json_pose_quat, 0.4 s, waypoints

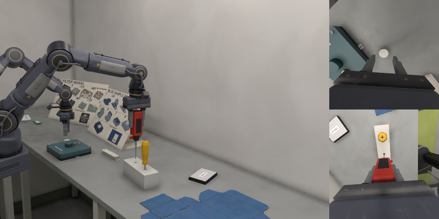R 417 -579 246, 0 0 -100, -91 41 0, 42. L 537 6 61, 0 0 -100, 79 61 0, 50. Base. Camera -678 -1422 651, 82 52 -24, 55 -84 4
{"right": {"position": [0.417, -0.579, 0.246], "rotation": [0.001, -0.545, 0.838, 0.001], "gripper": 0.042}, "left": {"position": [0.537, 0.006, 0.061], "rotation": [0.001, 0.439, 0.899, -0.001], "gripper": 0.050}, "base": [0.000, 0.000, 0.000]}

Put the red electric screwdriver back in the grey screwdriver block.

{"right": {"position": [0.417, -0.579, 0.224], "rotation": [0.002, -0.545, 0.838, 0.001], "gripper": 0.028}}
